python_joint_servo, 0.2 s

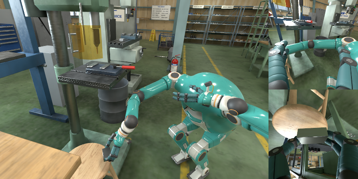R joints 116 31 -62 68 -141 83 161, 770 -26 554, 56 -11 -82, 19 98 -1, 63, tips 0 -42 145, 12 38 146, -12 38 146. L joints 16 99 61 144 -34 22 -112, 378 76 908, 23 -97 -10, -97 -23 6, 126, tips 0 75 145, 12 -74 147, -12 -74 147. Torso joints 121. Camera 926 543 1241, -43 -79 -44, -88 47 3
right.servo_j([2.021, 0.550, -1.078, 1.186, -2.453, 1.442, 2.805])
right.gripper.move(0.063)
right.move_thumb(0.000, -0.042, 0.145)
right.move_index(0.012, 0.038, 0.146)
right.move_middle(-0.012, 0.038, 0.146)
left.servo_j([0.286, 1.729, 1.057, 2.511, -0.595, 0.382, -1.951])
left.gripper.move(0.126)
left.move_thumb(0.000, 0.075, 0.145)
left.move_index(0.012, -0.074, 0.147)
left.move_middle(-0.012, -0.074, 0.147)
torso.move(0.121)

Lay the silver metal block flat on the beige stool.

right.servo_j([2.017, 0.549, -1.042, 1.208, -2.477, 1.475, 2.796])
right.gripper.move(0.049)
right.move_thumb(0.000, -0.005, 0.134)
right.move_index(0.012, 0.008, 0.139)
right.move_middle(-0.012, 0.004, 0.137)
left.servo_j([0.292, 1.732, 1.060, 2.510, -0.602, 0.384, -1.939])
torso.move(0.115)
